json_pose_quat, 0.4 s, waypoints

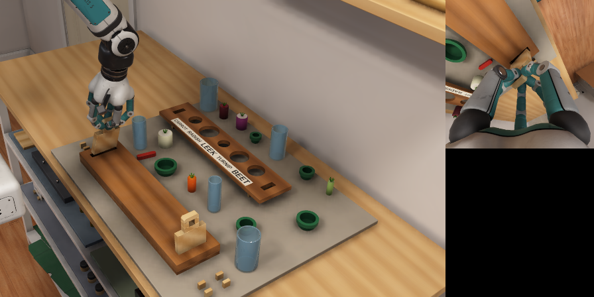R 452 172 991, -9 22 -97, 7 98 21, 12, tips 0 -9 145, 15 -4 144, 9 13 144, -6 16 144, -14 -7 142. Base. Camera 3 -905 1729, 49 65 -58, 82 -58 4
{"arm": {"position": [0.452, 0.172, 0.991], "rotation": [0.050, -0.031, -0.992, -0.107], "gripper": 0.012, "thumb": [0.000, -0.009, 0.145], "index": [0.015, -0.004, 0.144], "middle": [0.009, 0.013, 0.144], "ring": [-0.006, 0.016, 0.144], "little": [-0.014, -0.007, 0.142]}, "base": [0.000, 0.000, 0.000]}

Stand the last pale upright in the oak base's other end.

{"arm": {"position": [0.451, 0.183, 0.984], "rotation": [0.037, -0.029, -0.997, -0.058], "gripper": 0.010, "thumb": [0.002, 0.011, 0.131], "index": [-0.005, 0.002, 0.130], "middle": [-0.001, -0.010, 0.127], "ring": [0.000, -0.011, 0.126], "little": [-0.005, 0.006, 0.134]}}
